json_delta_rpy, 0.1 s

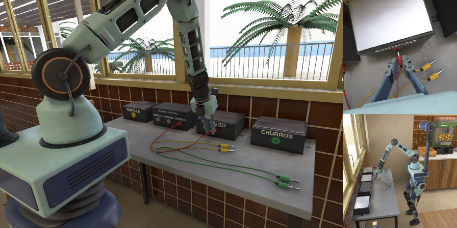R 608 -127 859, 41 -4 -91, -7 -100 1, 15. Base. Camera -241 -444 1238, 81 50 -31, 51 -86 -6

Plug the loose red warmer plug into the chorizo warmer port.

{"arm": {"grip": 0.00}}
